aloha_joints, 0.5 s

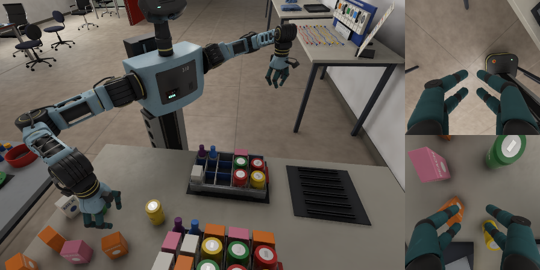R joints 113 99 -110 111 89 -94 -119, 362 -468 127, 0 2 -100, -66 75 1, 45, tips 19 -31 131, 19 31 131, -19 30 131, -19 -30 131. L joints 129 97 -105 123 -80 112 -67, 332 401 230, 0 0 -100, -10 -100 0, 14, tips 18 15 131, 19 -15 131, -19 -16 131, -19 15 131. Torso joints 673. Base. Camera 810 -420 703, -60 45 -66, 64 76 -6
[2.248, 1.685, -1.833, 2.143, -1.401, 1.955, -1.168, 0.12, 0.018, 0.015, 0.131, 0.019, -0.015, 0.131, -0.019, -0.016, 0.131, -0.019, 0.015, 0.131, 1.980, 1.732, -1.917, 1.944, 1.547, -1.639, -2.072, 0.40, 0.019, -0.031, 0.131, 0.019, 0.031, 0.131, -0.019, 0.030, 0.131, -0.019, -0.030, 0.131, 0.673, 0.000, 0.000, 0.000]

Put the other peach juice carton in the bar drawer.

[2.247, 1.685, -1.834, 2.143, -1.403, 1.954, -1.168, 0.12, 0.018, 0.015, 0.131, 0.019, -0.015, 0.131, -0.019, -0.015, 0.131, -0.019, 0.015, 0.131, 1.996, 1.742, -1.915, 1.560, 1.502, -1.637, -2.659, 0.41, 0.019, -0.030, 0.132, 0.019, 0.031, 0.131, -0.019, 0.031, 0.131, -0.019, -0.031, 0.131, 0.673, 0.000, 0.000, 0.000]
